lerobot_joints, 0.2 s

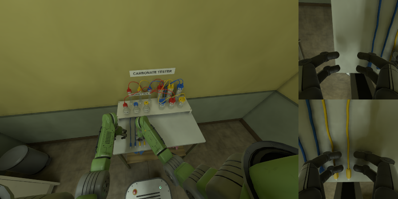R joints -27 7 11 79 139 120 -104, 454 -11 6, 0 0 -100, 0 -100 0, 25, tips 19 -22 130, 18 20 130, -18 20 130, -18 -20 130. L joints -2 -24 70 48 142 115 -126, 467 183 57, 0 0 -100, 0 -100 0, 39, tips 18 27 131, 18 -28 130, -18 -27 130, -18 27 130. Torso joints 744. Base. Camera 112 -10 831, 68 -9 -73, -13 -99 0
{"right_j1.pos": -26.7, "right_j2.pos": 7.1, "right_j3.pos": 11.5, "right_j4.pos": 78.6, "right_j5.pos": 138.9, "right_j6.pos": 119.9, "right_j7.pos": -104.4, "right_grip.pos": 20, "right_thumb_x.pos": 18.8, "right_thumb_y.pos": -21.7, "right_thumb_z.pos": 130.4, "right_index_x.pos": 18.4, "right_index_y.pos": 19.7, "right_index_z.pos": 130.4, "right_middle_x.pos": -18.4, "right_middle_y.pos": 19.6, "right_middle_z.pos": 130.3, "right_ring_x.pos": -18.4, "right_ring_y.pos": -19.7, "right_ring_z.pos": 130.3, "left_j1.pos": -2.1, "left_j2.pos": -23.9, "left_j3.pos": 69.9, "left_j4.pos": 47.7, "left_j5.pos": 142.2, "left_j6.pos": 114.6, "left_j7.pos": -125.7, "left_grip.pos": 31, "left_thumb_x.pos": 18.1, "left_thumb_y.pos": 27.3, "left_thumb_z.pos": 130.7, "left_index_x.pos": 18.4, "left_index_y.pos": -27.7, "left_index_z.pos": 130.3, "left_middle_x.pos": -18.4, "left_middle_y.pos": -27.1, "left_middle_z.pos": 130.5, "left_ring_x.pos": -18.4, "left_ring_y.pos": 27.4, "left_ring_z.pos": 130.3, "t1.pos": 744.2, "forward.pos": 0.0, "left.pos": 0.0, "turn_left.pos": 0.0}

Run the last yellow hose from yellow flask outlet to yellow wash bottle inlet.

{"right_j1.pos": -26.7, "right_j2.pos": 7.3, "right_j3.pos": 10.5, "right_j4.pos": 77.9, "right_j5.pos": 140.4, "right_j6.pos": 117.4, "right_j7.pos": -103.0, "right_grip.pos": 15, "right_thumb_x.pos": 18.8, "right_thumb_y.pos": -18.7, "right_thumb_z.pos": 130.4, "right_index_x.pos": 18.4, "right_index_y.pos": 14.7, "right_index_z.pos": 130.4, "right_middle_x.pos": -18.4, "right_middle_y.pos": 14.6, "right_middle_z.pos": 130.3, "right_ring_x.pos": -18.4, "right_ring_y.pos": -14.7, "right_ring_z.pos": 130.3, "left_j1.pos": -2.1, "left_j2.pos": -23.9, "left_j3.pos": 69.9, "left_j4.pos": 47.7, "left_j5.pos": 142.2, "left_j6.pos": 114.6, "left_j7.pos": -125.7, "left_grip.pos": 31, "left_thumb_x.pos": 18.1, "left_thumb_y.pos": 27.7, "left_thumb_z.pos": 131.1, "left_index_x.pos": 18.4, "left_index_y.pos": -27.8, "left_index_z.pos": 130.5, "left_middle_x.pos": -18.4, "left_middle_y.pos": -26.9, "left_middle_z.pos": 130.5, "left_ring_x.pos": -18.4, "left_ring_y.pos": 28.0, "left_ring_z.pos": 130.5, "t1.pos": 744.2, "forward.pos": 0.0, "left.pos": 0.0, "turn_left.pos": 0.0}
